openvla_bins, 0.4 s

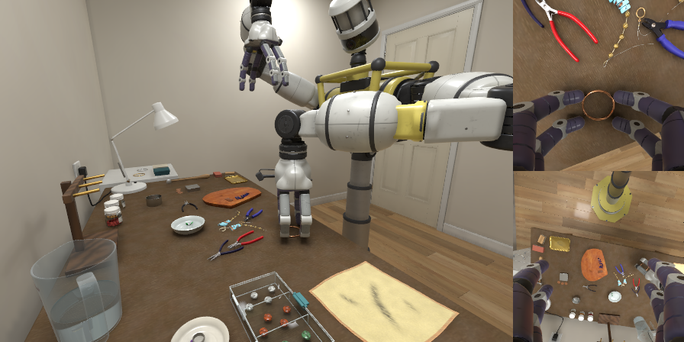R 25 -385 1043, 2 97 24, 60 17 -78, 202, tips 29 -117 235, 29 116 235, -29 116 235, -29 -116 235. L 117 189 774, 3 97 24, 5 -24 97, 56, tips 29 41 220, 29 -41 219, -29 -41 219, -29 41 219. Camera 381, -2 -97 -24

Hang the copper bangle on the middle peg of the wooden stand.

128 128 128 128 128 128 255 128 128 128 128 128 128 128 128 128 128 128 128 129 130 128 128 128 128 72 128 127 127 128 128 128 128 128 128 128 128 128
